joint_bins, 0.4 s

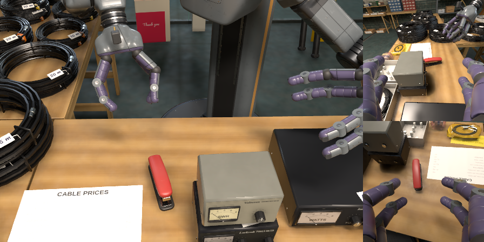R joints 60 19 -54 98 -119 76 -83, 595 189 190, 31 57 -77, 84 -54 -7, 81, tips 22 -54 176, 22 46 176, -22 46 176, -22 -46 176. L joints -31 41 74 117 118 -89 39, 436 555 277, 71 -61 -37, -68 -73 -9, 151, tips 22 88 176, 22 -88 176, -22 -88 176, -22 88 176. Torso joints 524. Camera 966 713 721, -52 -50 -69, -69 72 0

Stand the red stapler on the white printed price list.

135 88 107 82 110 130 119 145 128 129 128 128 128 128 128 128 128 128 128 128 128 128 128 128 128 128 128 255 128 128 128 128 128 128 128 128 128 128 128 128 128
